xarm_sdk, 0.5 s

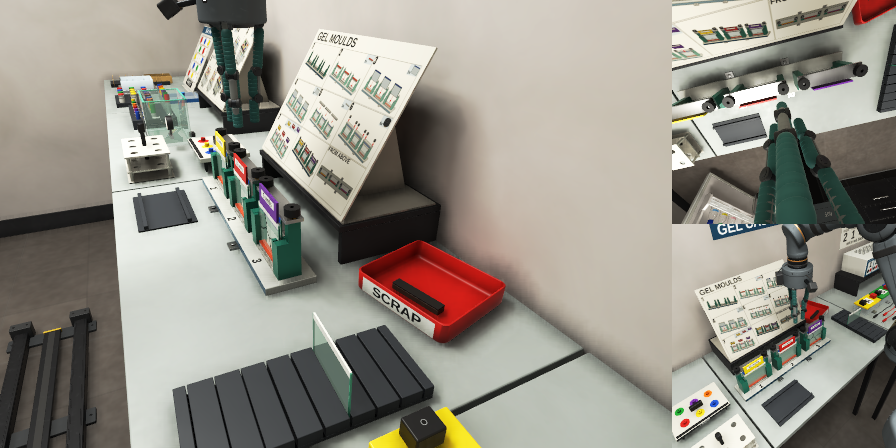R 584 38 227, 1 1 -100, 50 -87 0, 28. Base. Camera 410 -656 399, 40 79 -47, 90 -44 2
arm.set_servo_cartesian([584.2, 38.2, 226.7, -179.9, -0.5, 30.0])
arm.set_gripper_position(188)
base.move(0.0, 0.0, 0.0)

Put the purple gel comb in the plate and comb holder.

arm.set_servo_cartesian([584.2, -65.1, 178.8, -180.0, -0.2, 29.9])
